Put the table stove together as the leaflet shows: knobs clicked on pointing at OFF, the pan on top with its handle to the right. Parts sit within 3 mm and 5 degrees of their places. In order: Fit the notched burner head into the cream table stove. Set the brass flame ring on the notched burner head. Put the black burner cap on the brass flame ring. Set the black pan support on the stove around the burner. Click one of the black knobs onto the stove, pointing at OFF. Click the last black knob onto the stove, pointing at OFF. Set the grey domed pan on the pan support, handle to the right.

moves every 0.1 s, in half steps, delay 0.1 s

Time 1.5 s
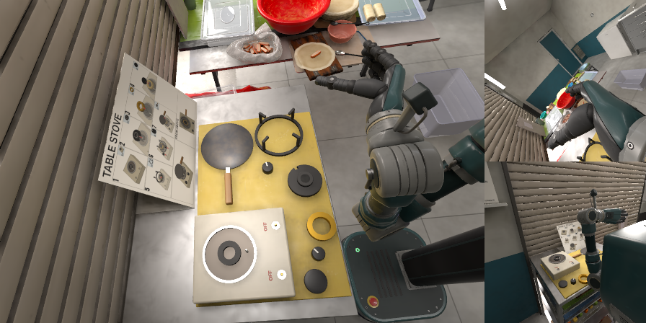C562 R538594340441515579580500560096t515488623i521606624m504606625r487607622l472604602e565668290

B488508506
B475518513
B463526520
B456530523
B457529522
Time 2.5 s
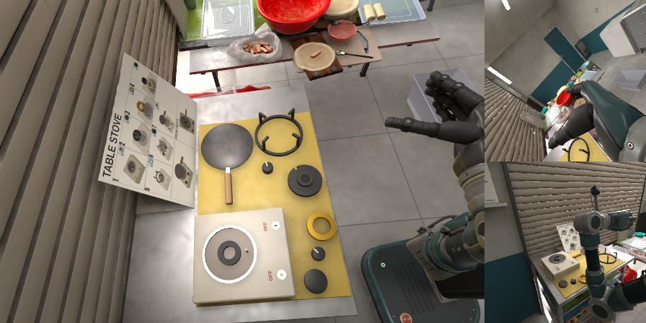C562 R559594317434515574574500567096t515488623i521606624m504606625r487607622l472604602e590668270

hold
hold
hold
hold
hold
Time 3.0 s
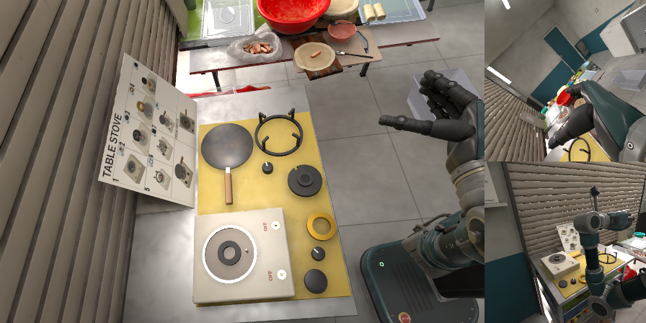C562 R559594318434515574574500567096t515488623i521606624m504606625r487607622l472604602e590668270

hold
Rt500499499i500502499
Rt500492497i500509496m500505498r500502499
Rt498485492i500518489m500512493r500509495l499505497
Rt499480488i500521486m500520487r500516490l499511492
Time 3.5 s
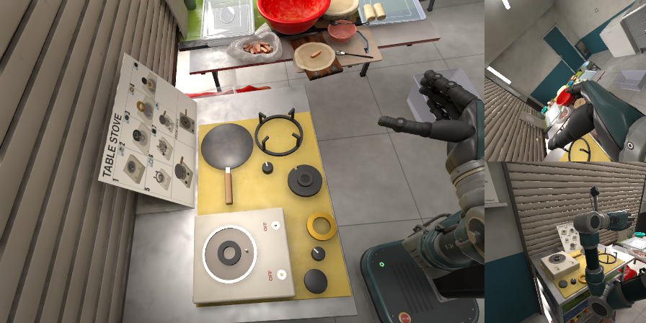C562 R558594318434515574574500567096t515481620i521613621m504611623r487609620l472605602e590668270

Rt500484487i500515488m500515488r500517488l498518484
Rt499490491i500509491m500509492l499513487
Rt501496494m500506494r500507494
Rr500506495l499504495
Rt501500499i500500501m500501499r500502498l500502498
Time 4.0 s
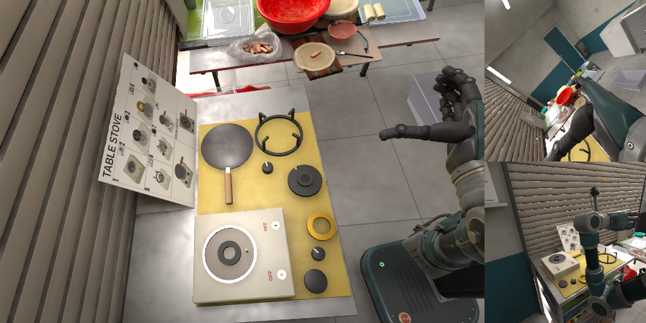C562 R558594318434515574574500567096t514464607i521629607m504628610r487627608l471620589e590668270

R492498507510500497500t500505506i500494506m500496504r500495504l501497503e494510537
R473496523524498489500t500510508i500495504r500495504e491522595
R457492536537496483500t500508507i500493505m500496504r500495504l501496504e493524636
R449488540542494481500t500503502i500495504m500495504r500496503e504522632
R440484537549490481500m500495504e517516633
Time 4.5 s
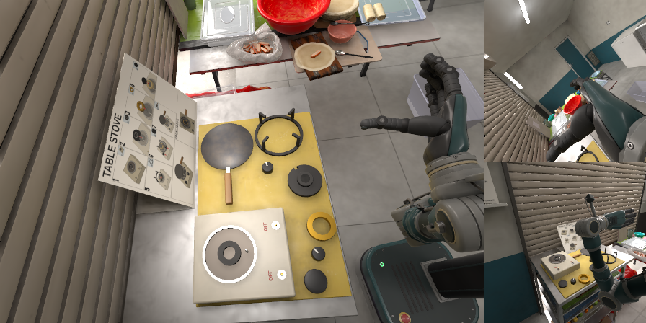C562 R550592325433505574572477566096t515473614i521622614m504624614r487623611l472617592e589672293

R428484532556484479500t500499500r500498502e531510637
R416488527560478476500t500501501e543504637
R411496523559472474500t501500500i500498501e553494634
R408506513558466472500t500505503i500496502m500498501
R409516504556462473500t500501500i500499500m500499500
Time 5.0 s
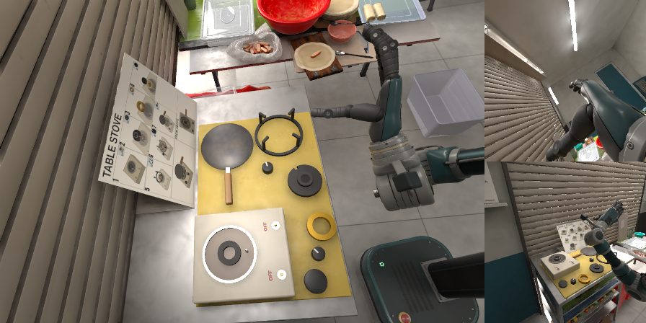C562 R527590331418487556548431554096t515473615i521619616m504620617r487621613l472617592e600672328

R414526492550456472500i500501499m500501500
R420534484545452470500m500501499
R430542475543448468500
R440550468538444468500
R451558462533442465500
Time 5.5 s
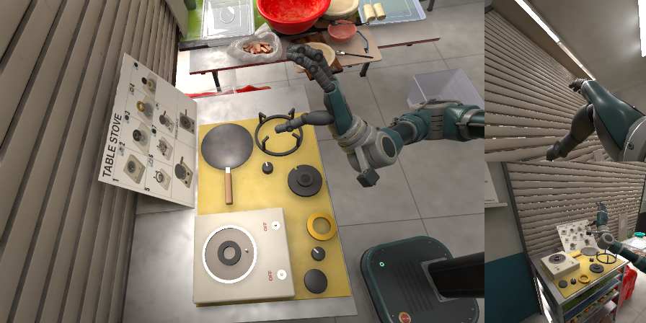C562 R507599327401495516511406533096t515474615i521619615m504620616r487621613l472617592e611662351

R462562457531444464500
R477568453528444462500
R490574453528444460500e520406559
R504580459527446456500e518414547
R516588464528448454500e515442529
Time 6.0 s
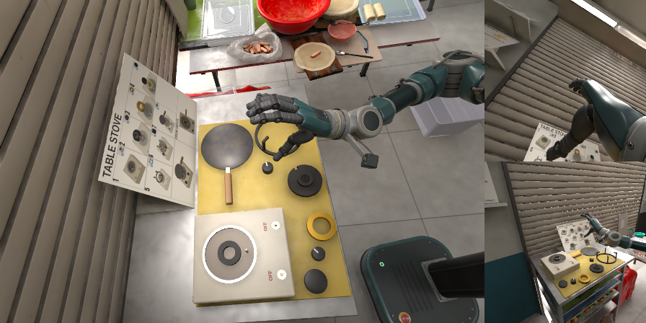C562 R500621313412534466464407498096t515474614i521620615m504620616r487621613l472617592e620635373

R532592474529452452500e517472516
R543596485531454451500e515488508
R553598495532456453500e512490507
R560594497529456456500e504482507
R558592506529462456500e492466509
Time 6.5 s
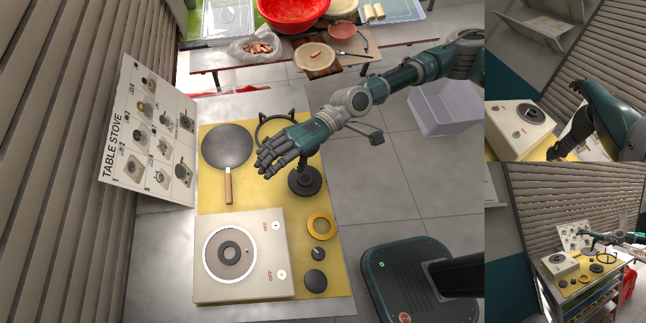C562 R512648309454575453440434455096t515474614i521620615m504620616r487621613l472617592e623628376

R555590509529468458500e488464508
R550582514529472464500e483466505
R546574520531476470500
R537566526532480476500
R528560529532482480500
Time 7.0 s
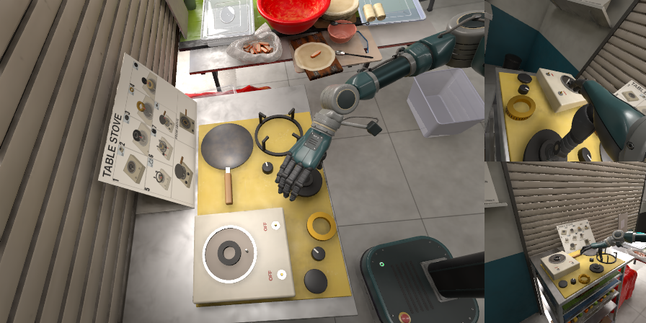C562 R526670315491595469439470426096t515474614i521620615m504620616r487621613l472617592e618620377

R519552528529484485500
R509544524529488491500
R503536522528490496500
R499532517525490499500
R497520511518492499500
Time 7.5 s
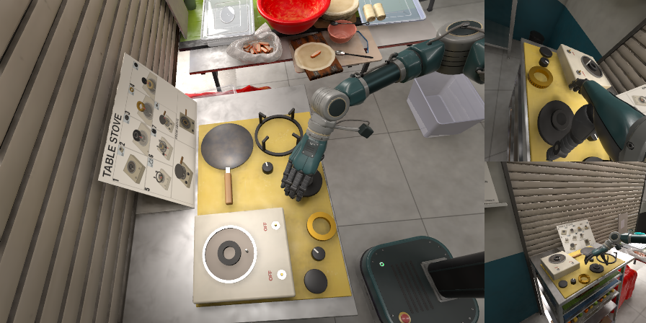C562 R529682322501600491446493416096t515474614i521620615m504620616r487621613l472617592e615624375

R499508504
R502500499502500501500
hold
hold
hold
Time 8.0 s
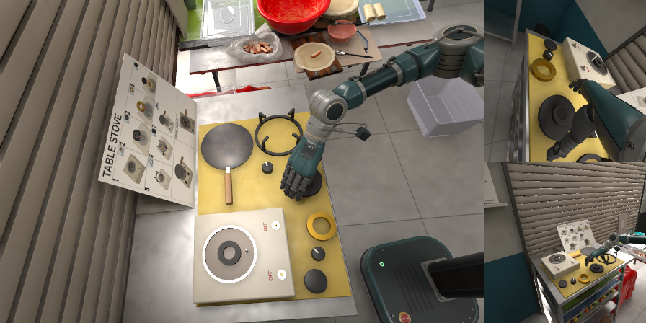C562 R528684323501600497448498414096t515474614i521620615m504620616r487621613l472617592e613625374

hold
hold
R503498497
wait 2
R504500499r500499501
R506512498501500498500t500504503i500496503m500496503r500495504l500496504
R510526497501500496500t500505503
R508534498i500496503m500496503r500494504l500496504
R506534498499500498500i500495503m500496503r500495503l500495504
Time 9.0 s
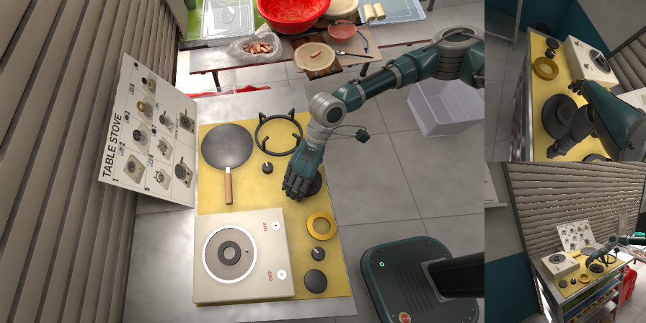C562 R529687323503600497448499414096t515477617i521616618m504617619r487617616l472614595e613627374

R503520497t500501501m500496503
R501506498t500501501i500497502
Rt500502502m500498501
Rt500501500
Rt495497499i500494503m500491503r500492503
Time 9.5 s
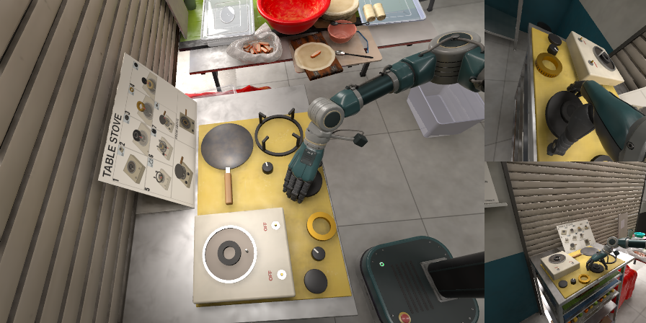C562 R529691323504600497448499414096t515480619i521612621m504612622r488612619l472610599e613629373

Rt496503502i500485505m500485503r500485504
Rt498515506i500485505m500485502r499485504
Rt501515505i500491503m500497501r500485502
Rt502516503i500495500m500490500r500489501
Rt502513502i501493501m500485500r500486501
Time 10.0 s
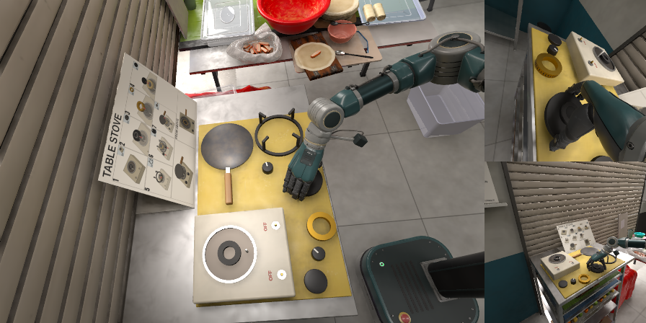C562 R529691323503600497448499414096t513487622i521601625m504601625r487597623l472610599e613629373

Rt503516501r501485501
Rt504522501r501485501
Rt504526501i500495501
Rt502528501
Rt499527501i500493502
